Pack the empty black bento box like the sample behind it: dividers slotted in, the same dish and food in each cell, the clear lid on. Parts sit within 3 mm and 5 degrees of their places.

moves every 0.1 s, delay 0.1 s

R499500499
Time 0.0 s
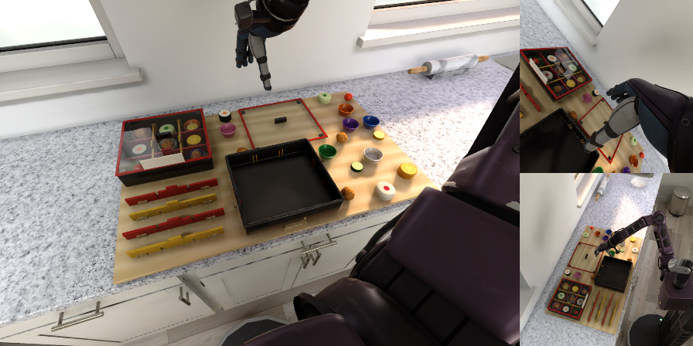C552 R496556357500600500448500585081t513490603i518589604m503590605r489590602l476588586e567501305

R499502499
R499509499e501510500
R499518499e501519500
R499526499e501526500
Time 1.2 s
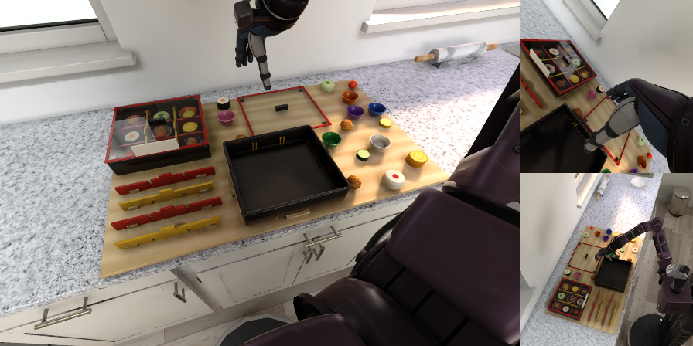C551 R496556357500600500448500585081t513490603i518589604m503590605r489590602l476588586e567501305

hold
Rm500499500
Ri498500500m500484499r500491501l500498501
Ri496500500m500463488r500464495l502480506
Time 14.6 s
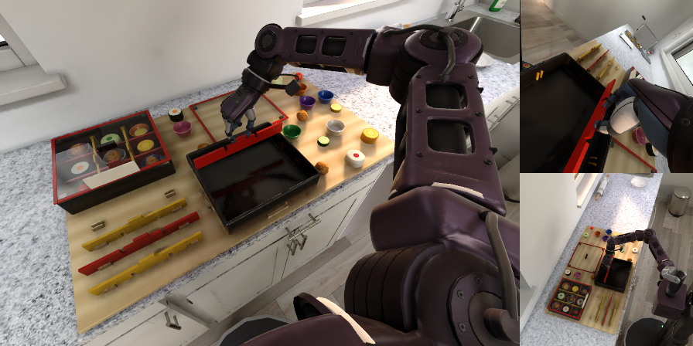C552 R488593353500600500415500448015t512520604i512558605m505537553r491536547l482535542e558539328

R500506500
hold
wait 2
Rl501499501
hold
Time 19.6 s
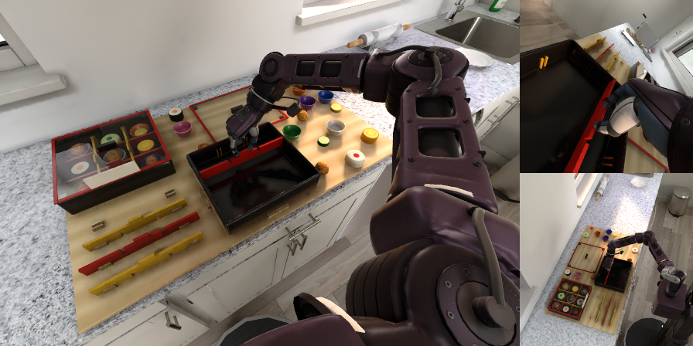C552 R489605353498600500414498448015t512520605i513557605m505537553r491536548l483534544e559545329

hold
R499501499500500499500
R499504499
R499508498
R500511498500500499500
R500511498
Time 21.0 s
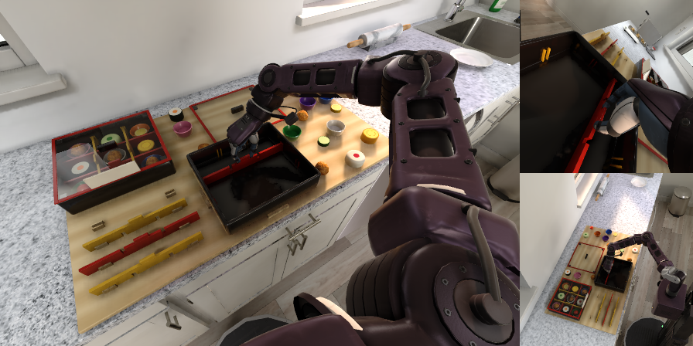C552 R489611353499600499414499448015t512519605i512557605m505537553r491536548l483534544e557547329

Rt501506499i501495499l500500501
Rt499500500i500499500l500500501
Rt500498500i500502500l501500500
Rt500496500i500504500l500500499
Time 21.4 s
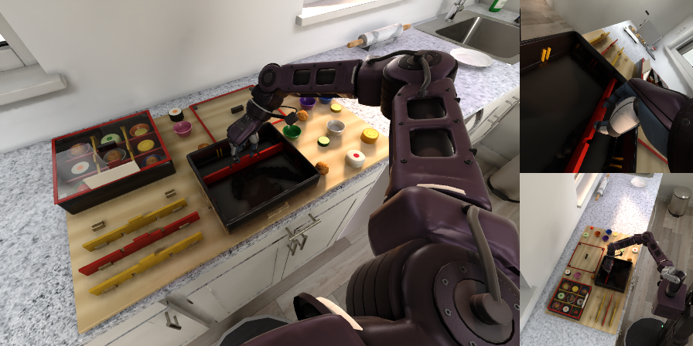C552 R489611353499600499414499448016t512519605i513558606m505537553r491536548l482534544e557547329

Rt500493500i500508500m500500502r500500501l500500501
Rt501495500m500500505r500498503l500499502
Rt501498500i500503500m500500505r500499503l500499504
Rm500500505r500498503
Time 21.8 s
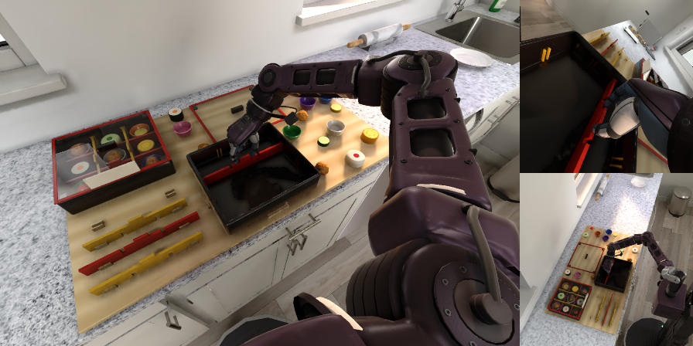C552 R489611353499600499414499448026t512513605i512565606m505537555r491535549l482533545e557547329

R499495499m500500504r500498503
R499486499m500500503r500499503l501500501
R496476495m500500502l501500501
R490470488l501500501
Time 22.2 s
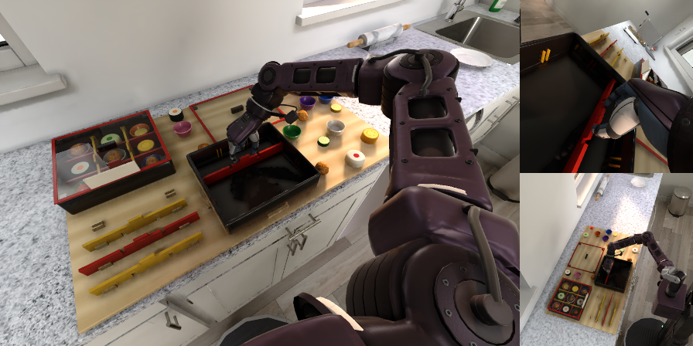C552 R489609353499600499414499448026t513513605i512566606m505537561r491533553l482532548e558546329

R480472477r500500501l500500501
R469480467r500500501l500500501e491486502
R461489459l500500501e484487504
R458495456r500501501e479488505
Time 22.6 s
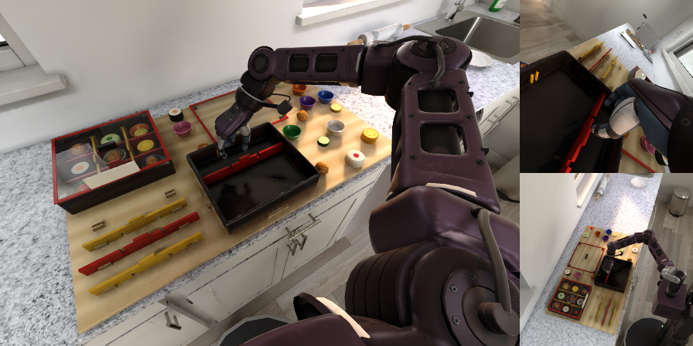C552 R482599346500600500414499448026t513513605i512566606m505537562r491533554l482532549e557542329

R458498455e474491506
R459498455e469490506
R458499455e465487505
R458499455e460485503
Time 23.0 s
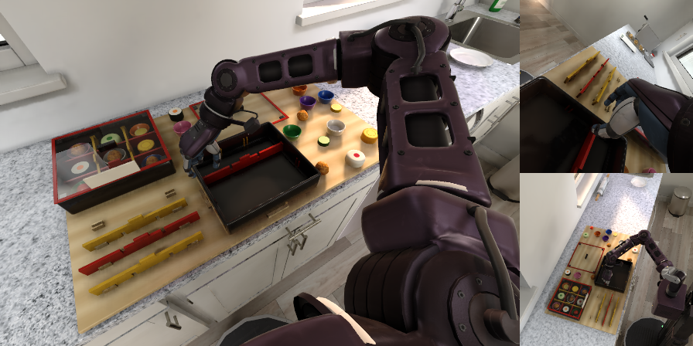C552 R466597329500600500414500448026t513513605i512566606m505537562r491534555l482532550e547537331

R458499455500499500500
R459500455
R460500456
R462502459e453484492
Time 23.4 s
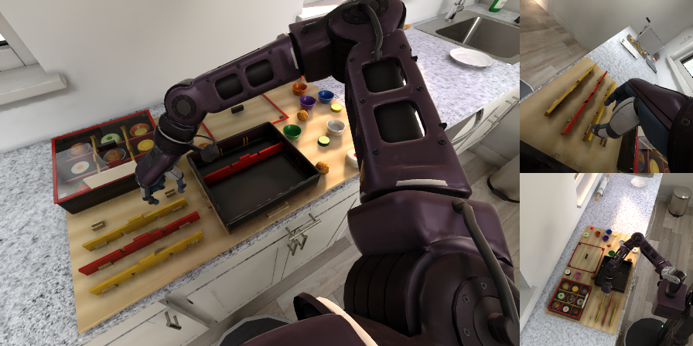C552 R450597312501600500415500448026t513513605i512566606m505537562r491534555l482532550e530531332

R469506466
R479511477
R489513488
R496511495
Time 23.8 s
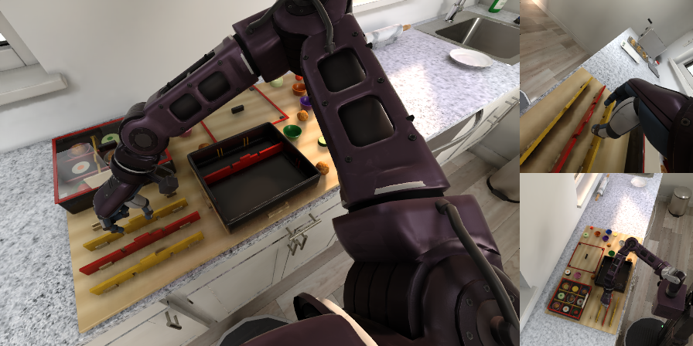C551 R439600300500600500415500447026t513513605i512566606m505537562r491534555l482532550e515527329

R499507498
hold
hold
hold
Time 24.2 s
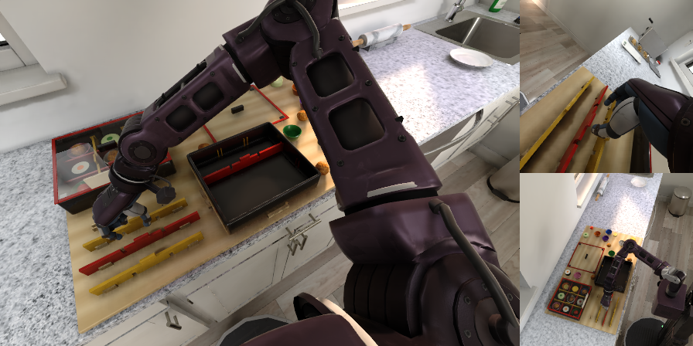C552 R437603298500600499415500447026t513513605i512566606m505537562r491534555l482532550e512528329

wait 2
R500509499501500500500
R500519499
R500523499
R499521500
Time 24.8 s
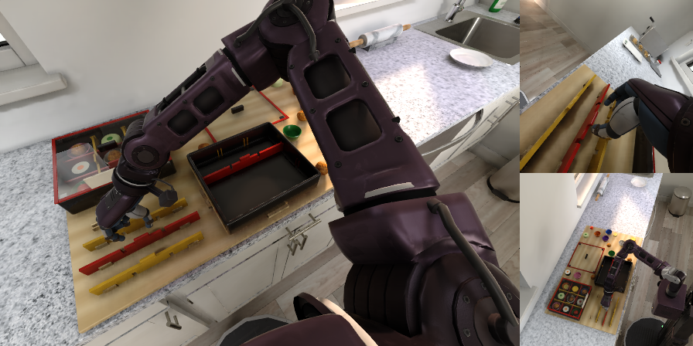C551 R437606299500600500415500448026t513513605i512566606m505537562r491534555l482532550e511529329

R499515499
R500510499
R500505498
hold
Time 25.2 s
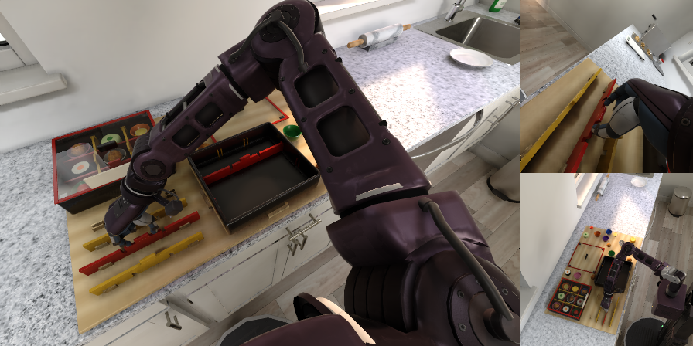C552 R437612299500600500415500447026t513513605i512565606m505537562r491534555l482532550e509533329

hold
hold
hold
R500501499t500505500i500495500e497496498
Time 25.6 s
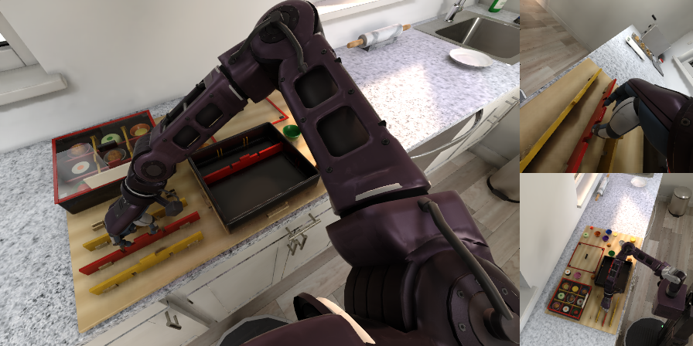C551 R437612299499600500415500447026t513513605i512565605m505537562r491534555l482532550e509533330

R500499499e498495498
Rt500505500i500494500e499497499
R500499499t500505500i500494500
Rt500505500i500494500
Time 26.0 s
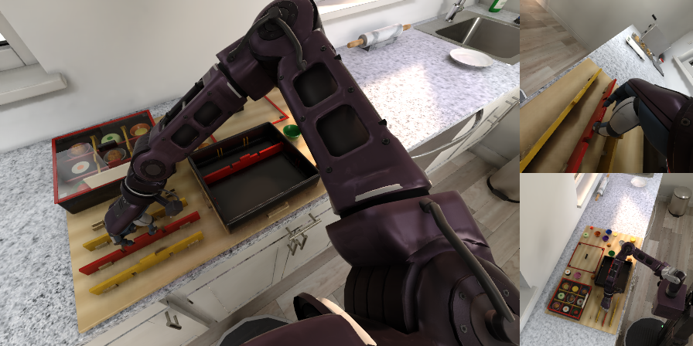C551 R437612299500600500415500447020t513517605i512562606m505537562r491534555l482532550e509532329

Rt500505500i500494500
Rt500503499i500495499
Rt500507498i501491498m500500499r500500499l500501499
Rt501511497i502488496m500500497r500500497l501500498
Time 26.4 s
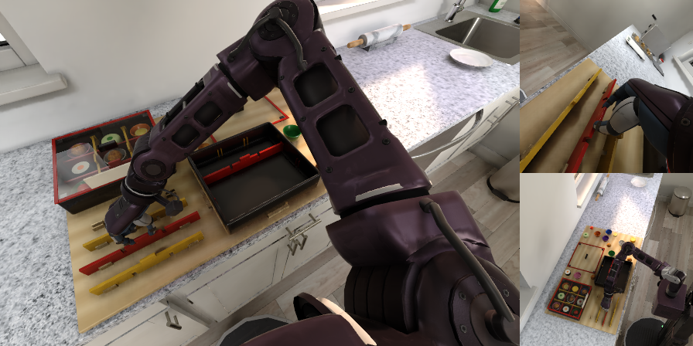C552 R438612299500600500415500448016t512519605i512558606m505537562r491534555l482532550e509532329

R499499499i502490497l501500498
R499497499t501513497i501489497m500500497r500500498l501500498
R499494499m500500497r500500498l501500498
R500488499t501512498r500500498l500500498
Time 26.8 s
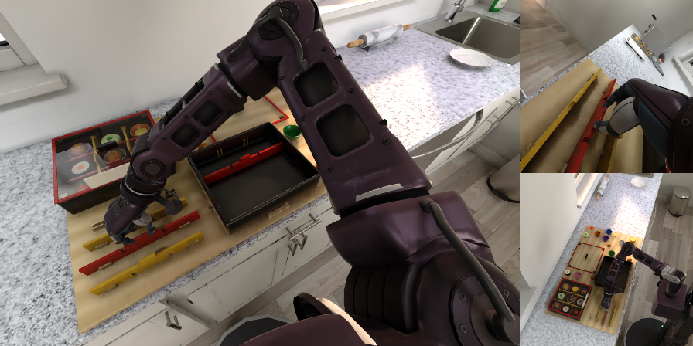C552 R437612299500600500415500448015t513520604i512557605m505537558r492534552l483533547e509532329

R500482499m500500497r500500498l500500498
R500476498
R500474498i502488497m500500498r500500498l500501498
R500472498
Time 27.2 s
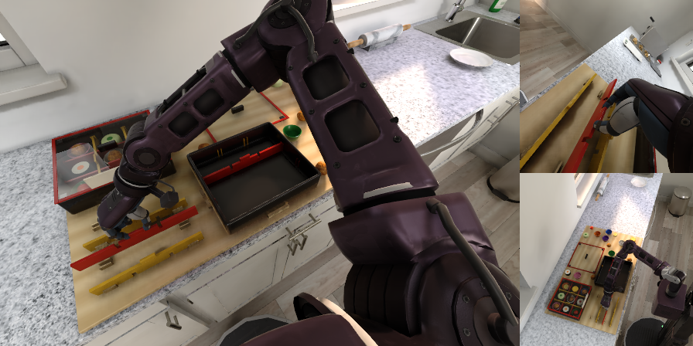C552 R437605299500600500415500448015t513520605i512557605m505537555r492534550l482533545e511529329

R504472502m500501498r500501498
R513471507e523487500
R526475515
R538483522
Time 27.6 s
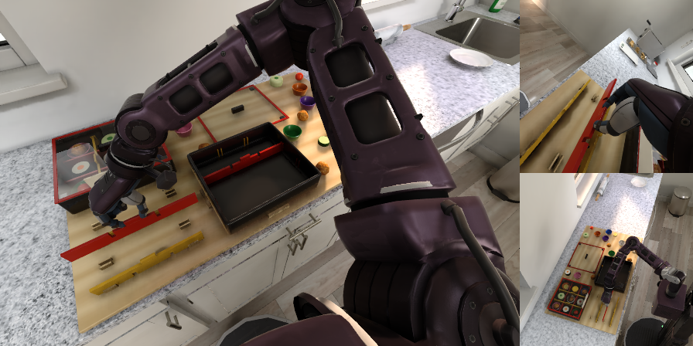C552 R441594301500600500415500448015t513520605i512557605m505538553r492535548l482534544e517525329

R545491527
R549496530e556510502
R549498530e555511498
R548499529
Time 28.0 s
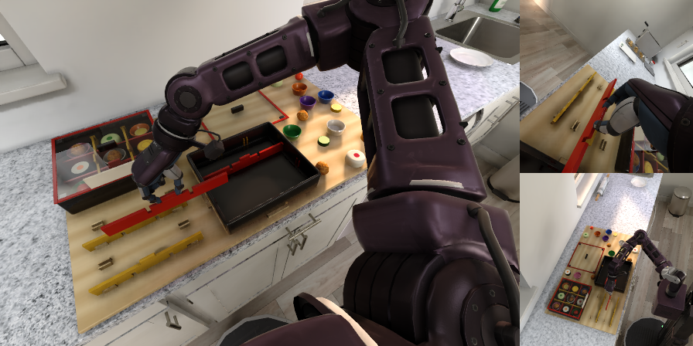C552 R458590312499600500415500448015t513520605i512557605m505538553r492535548l482534544e537526330

R548500529
R548500530
R549500530e543515487
R548500530e540512485
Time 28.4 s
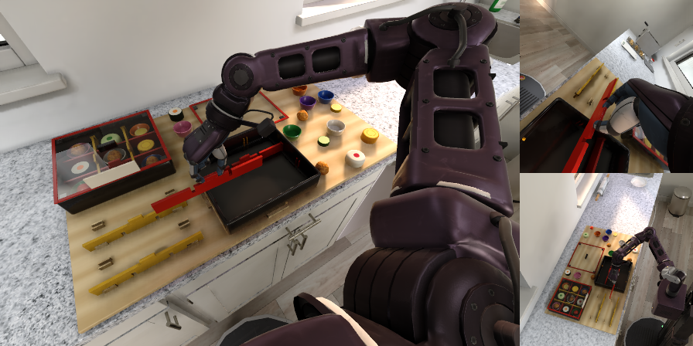C552 R476590323499600500415499448015t513520605i512557605m505538553r492535548l482534544e557533328

R546501528e534511485
R543502527
R535506522
R523511515
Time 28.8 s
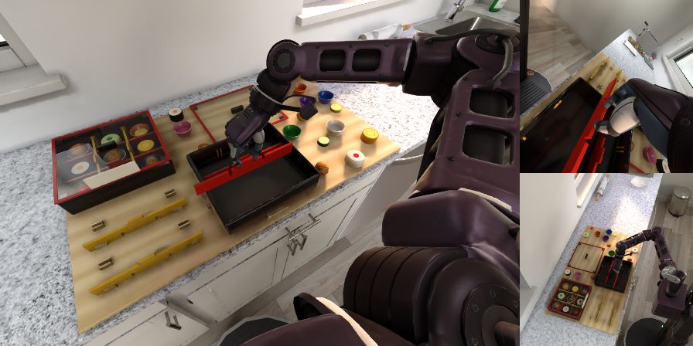C552 R494591334499600500415499448015t513520605i512557605m505538553r492535548l482534544e570538322

R511513507
R503511502
R500506500
R499503499
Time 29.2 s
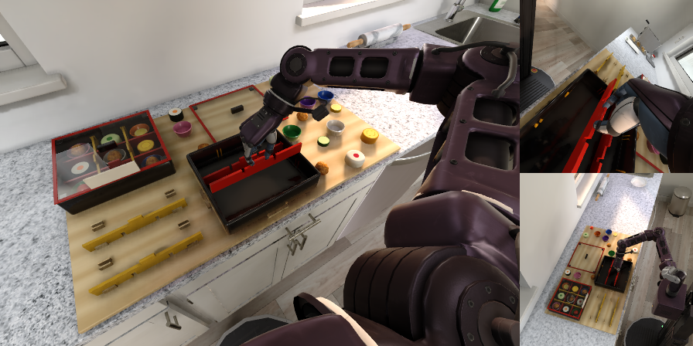C552 R499595337500600500415500447015t513520605i512557605m505538553r492535548l482534544e574541320

hold
hold
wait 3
R499499500
hold
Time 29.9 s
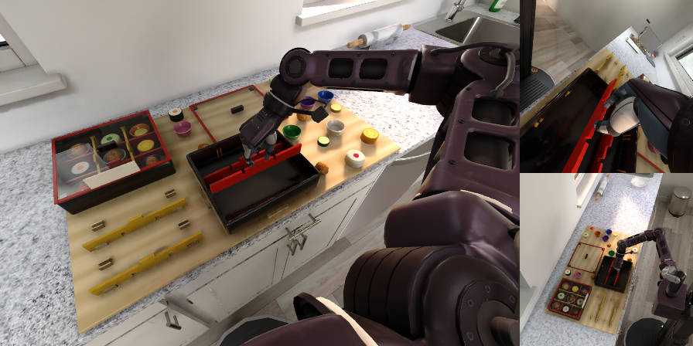C552 R498596337500600500415500448015t513520605i512557605m505538553r492535548l482534544e574541320

hold
hold
Rr500501499l501499501
hold
hold
Rl501499501
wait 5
R499502498499500501500
R500505498499500503500
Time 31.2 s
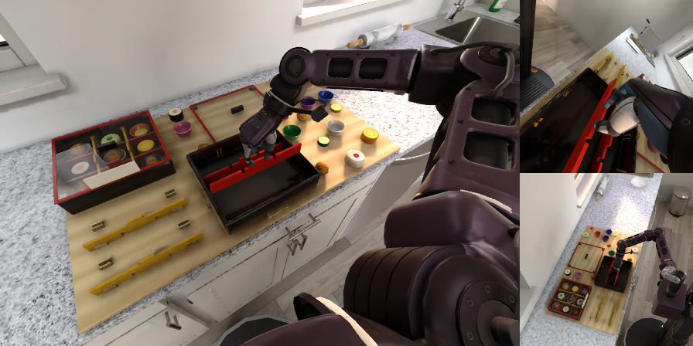C552 R498596337500600500415500448015t513520605i512557605m505538553r492535548l483532545e574541321

R500506498
R500504499
R500503499
R500502500
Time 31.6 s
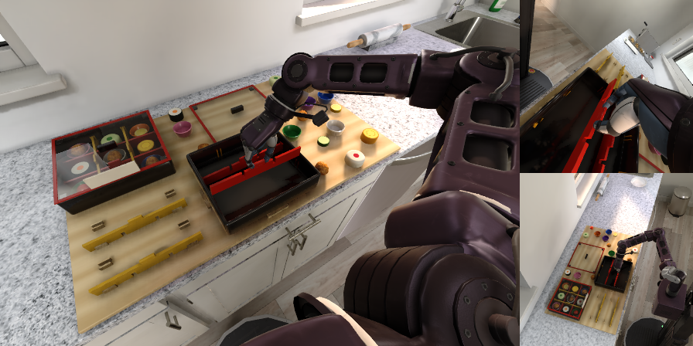C552 R498598337497600499415497448015t513520605i512557605m505538553r492535548l483532545e574542320

R501501500
R501501500
R500501499500500499500
R499501499501500498500
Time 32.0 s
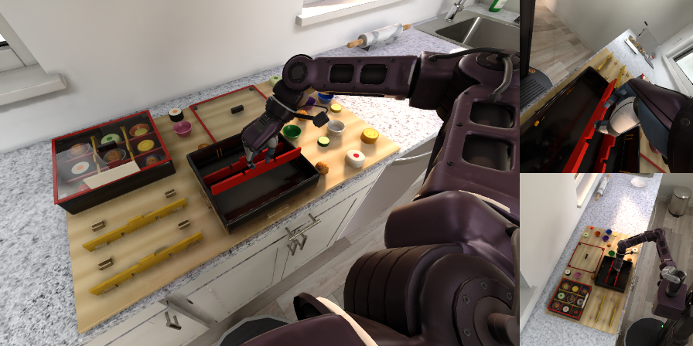C552 R499598337497600499415497447015t513520605i512558605m505538553r492535548l483532545e574543320

R499501499501500498500
R499502499501500498500
R499502498
R498502498501500499500
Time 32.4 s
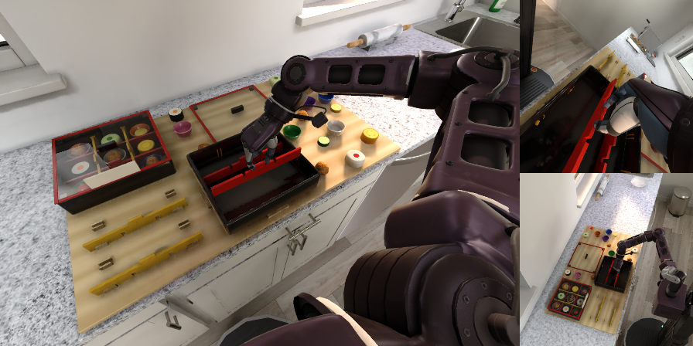C552 R499599337499600500415499448015t513520605i512558605m505538553r492535548l483532545e574542321

R498502498
R499502498
hold
hold
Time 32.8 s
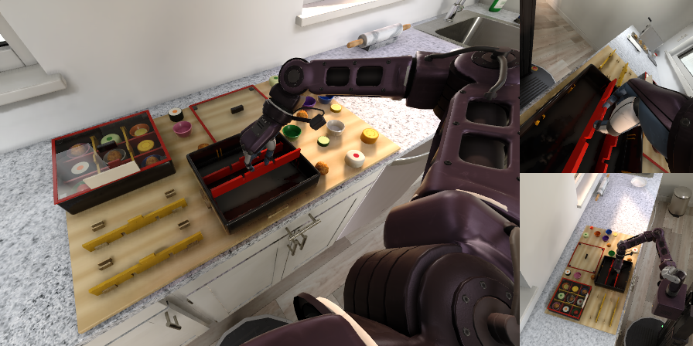C552 R498600337500600501415501448015t513520605i512558605m505538553r492535548l483532545e573542321

hold
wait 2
R499503500
R499507500
R499508500
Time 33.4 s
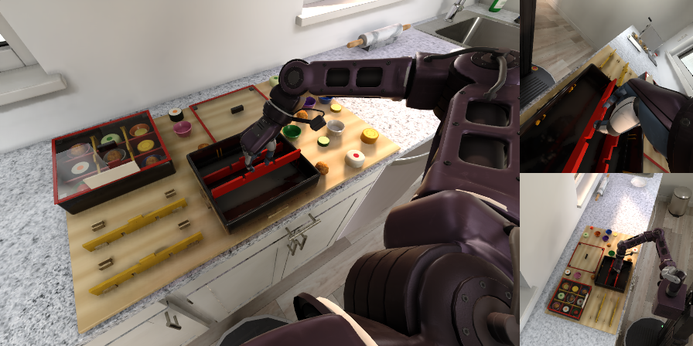C552 R498601337500600501415501447015t513520605i512558605m505538553r492535548l483532545e573543321

R500507499
R500504499
R500503499
R499502499
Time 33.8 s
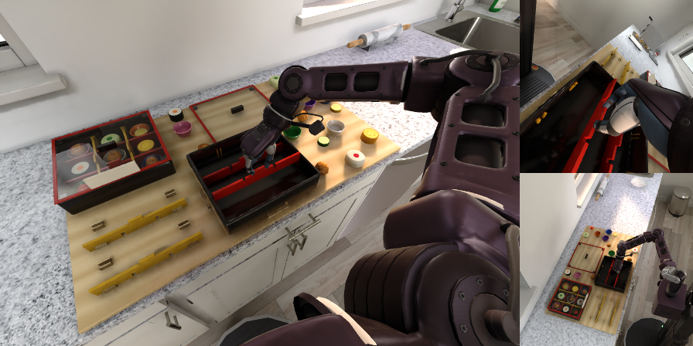C552 R499604337500600501415501447015t513520605i512558605m505538553r492535548l483532545e573543321

hold
R499501499
R500501499
R500502499
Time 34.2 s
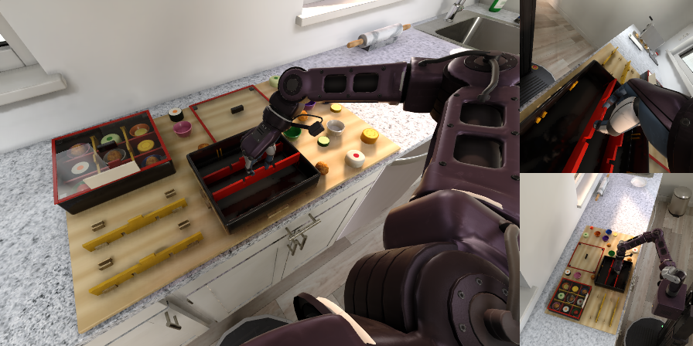C552 R499604337500600501415501448015t513520605i512558605m505538553r492535548l483532545e573544321

hold
hold
R499500499
hold
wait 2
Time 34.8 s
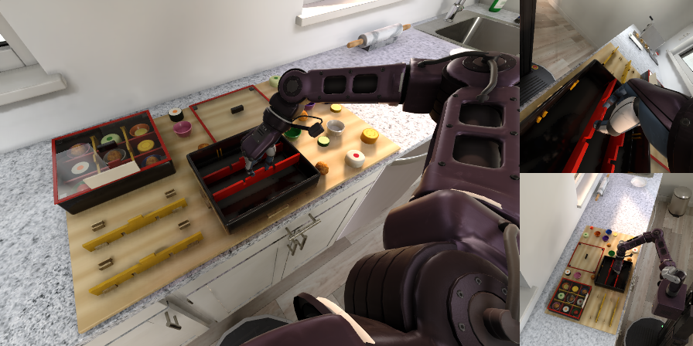C552 R499605337500600501415501448015t513520605i512558605m505538553r492535548l483532545e573544321

R499502499
R499506499e498498501
R499509499
R499510499
R499510499
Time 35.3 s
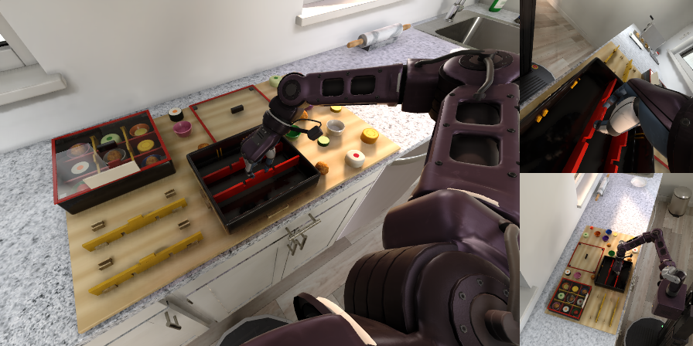C552 R498607337500600501415501448015t513520605i512558605m505538553r492535548l483532545e572543322

R499509499
R499507499
R499505499
hold
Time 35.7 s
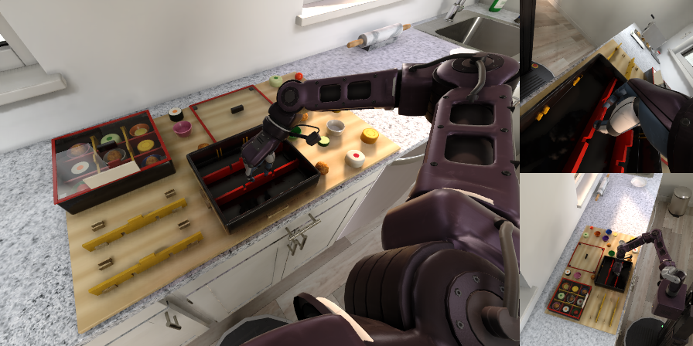C552 R498611337500600501415501448015t513520605i512558605m505538553r492535548l483532545e571545322

R500501499
hold
R500501499500500499500
hold
hold
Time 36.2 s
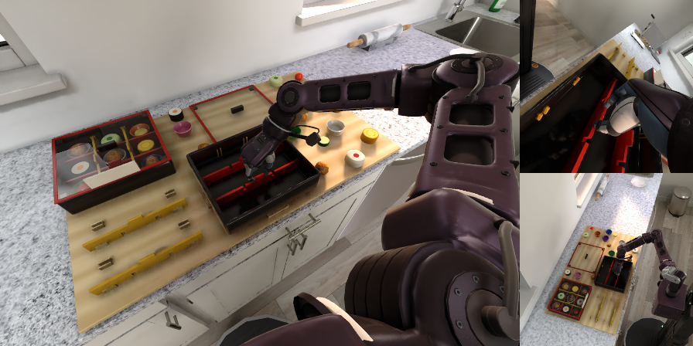C551 R498611337500600501415501448015t513520605i512557605m505538553r492535548l483532545e571545323

Rt500509498i501491498l500500501
Rt500503500i500497500l500500501
Rt500499500i500501500l500500499
Rt500497500i500503500l500500499
Rt500495500i500505500
Rt500493500i500508500m500499504r500500503l500500503
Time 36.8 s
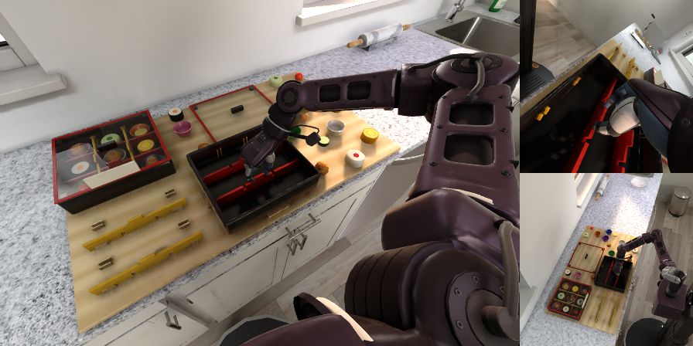C551 R498611337501600501415501448019t512517605i512559605m505538553r492535547l482532545e571545323

Rt500496500i500509500m500500505r500499503l500500502
Ri501508500m500500505r500499506l500501504
Ri501506500m500500505
Rm500499504r500499504
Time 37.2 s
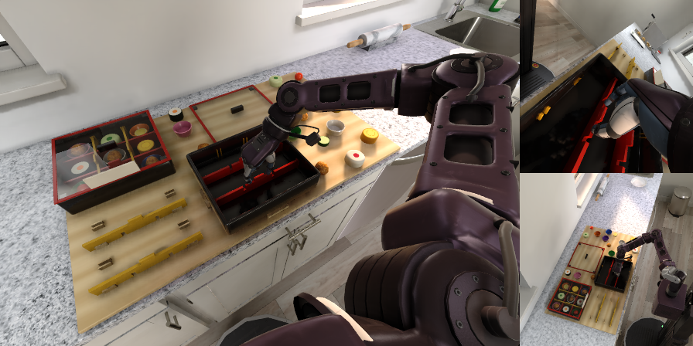C552 R498611337501600501415501448027t512513605i513567605m505538558r492534552l482532548e571545323

R499499499m500499503r500500502l500500501
R499492499i500501500l500500501
R498482498t501503499i500498500
R495472494t501508499i500492500m500500499l500500499
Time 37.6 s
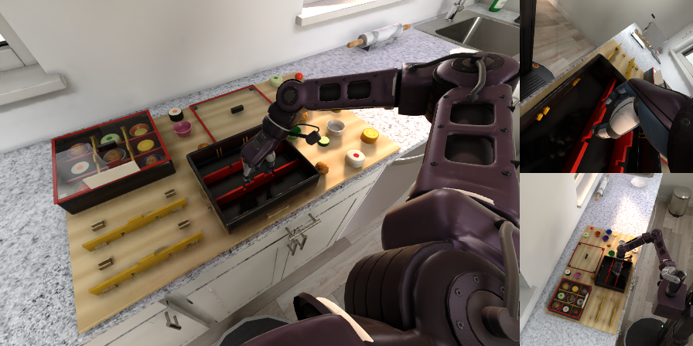C552 R498609337501600501415501448028t512513605i513570605m505536562r492534555l482533550e571545322

R488468488t500500499i499497500m500500501r500500501l501500500
R475474477t500497500m500500501e490485504
R462483467l500500501
R456492461
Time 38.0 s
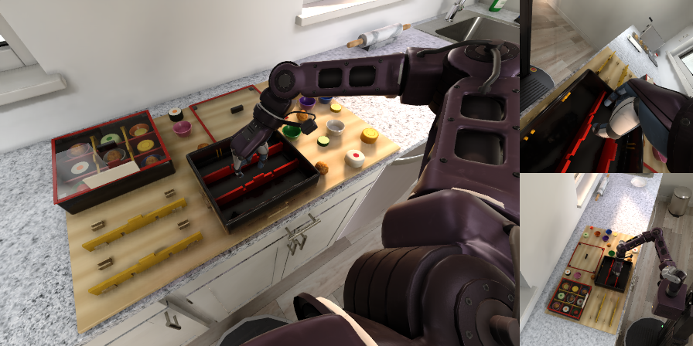C552 R492599331501600501415501448024t513514604i512566605m505536562r492534556l483533550e571541322

R454496459
R455498459e462485514
R455499459e456483513
R455500459e451480510
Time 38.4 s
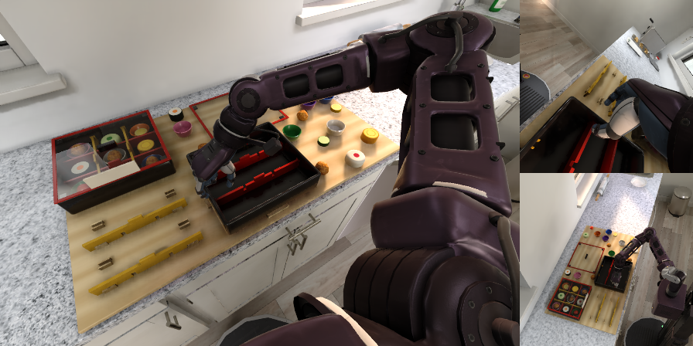C552 R475597316501600501415502447026t513513604i512566605m505536563r492534556l482533550e558535328

R455500459e446481507
R455500459e442479502
R455500460e440478497
R457501460499500501500e439479492
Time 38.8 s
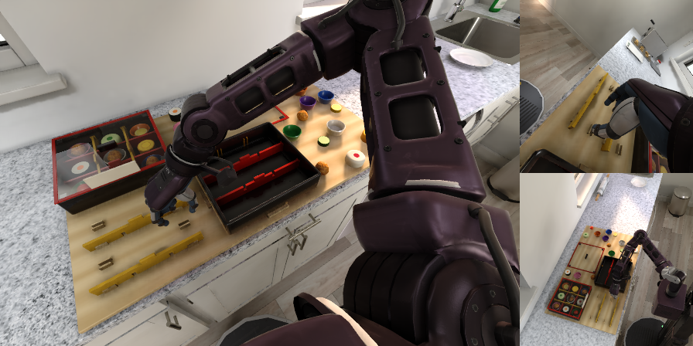C552 R458597301502600501415502447026t513513604i512566605m505536563r492534556l482533550e537527331

R461503464
R471508474
R482513484
R492513493
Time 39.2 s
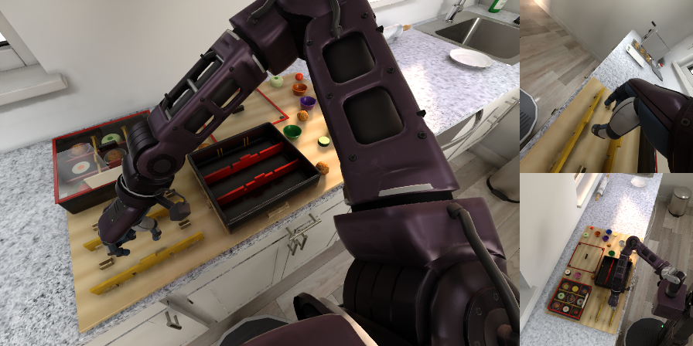C551 R445600289501600500415501447026t513513604i512566605m505536563r492534556l482533550e516520327

R497509497
R500505499e499503501
Re501502501
hold
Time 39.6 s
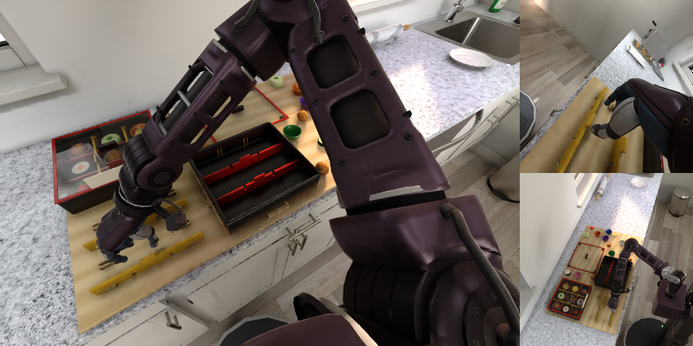C551 R444603288501600500415500447026t513513604i512566605m505536563r492534556l482533550e511521326

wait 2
R500508499e500509504
R500516500501500501500e500518507
R500521500
R500519500
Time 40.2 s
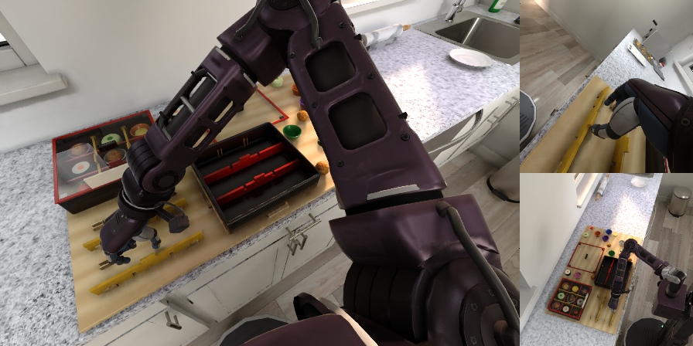C551 R444606288500600500415500447026t513513604i512566605m505536563r492534556l482533550e511525328

R500514499500500500500
R499509498
hold
R499502499
